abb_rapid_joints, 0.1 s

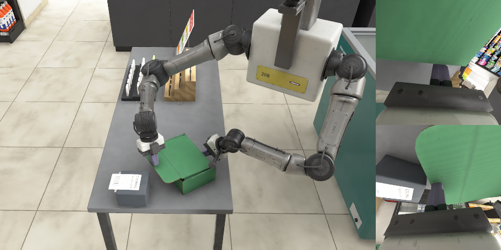R joints 50 52 -57 93 74 -78 -29, 550 -313 107, 12 23 -97, -89 46 0, 0. L joints 45 8 -84 99 46 -50 -91, 355 -192 51, 4 -71 -71, 3 -70 71, 0. Torso joints 371. Base. Camera 1305 299 1108, -65 -40 -65, -52 85 0
T_ROB_R: MoveAbsJ [50.1,51.8,-56.8,93.5,73.9,-78.1,-29.1], vmax, fine, tool0;
T_ROB_R: g_MoveTo 0.0;
T_ROB_L: MoveAbsJ [44.6,7.9,-83.6,99.2,45.7,-50.3,-91.0], vmax, fine, tool0;
T_ROB_L: g_MoveTo 0.0;
Set_torso [370.8];
Set_base [0.0,0.0,0.0];

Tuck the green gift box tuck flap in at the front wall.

T_ROB_R: MoveAbsJ [48.6,51.1,-57.3,91.8,72.8,-76.1,-30.2], vmax, fine, tool0;
T_ROB_R: g_MoveTo 0.8;
T_ROB_L: g_MoveTo 0.4;
Set_base [-0.1,-0.1,0.0];
